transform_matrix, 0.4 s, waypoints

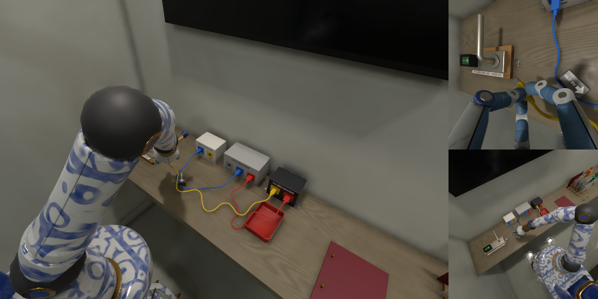R 483 202 130, 33 54 -78, -40 -67 -63, 4, tips 0 -4 142, 13 4 146, -13 4 146. Base. Camera 127 -352 705, 61 45 -65, 62 -79 2
matrix: 0.855 -0.405 0.325 0.483 -0.519 -0.665 0.537 0.202 -0.001 -0.627 -0.779 0.130; gripper: 0.004; thumb: 0.000 -0.004 0.142; index: 0.013 0.004 0.146; middle: -0.013 0.004 0.146
base: 0.000 0.000 0.000

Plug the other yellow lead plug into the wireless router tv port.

matrix: 0.660 -0.584 0.473 0.513 -0.751 -0.507 0.423 0.183 -0.008 -0.634 -0.773 0.127; gripper: 0.009; thumb: 0.000 0.001 0.140; index: -0.018 -0.005 0.126; middle: 0.017 -0.004 0.126
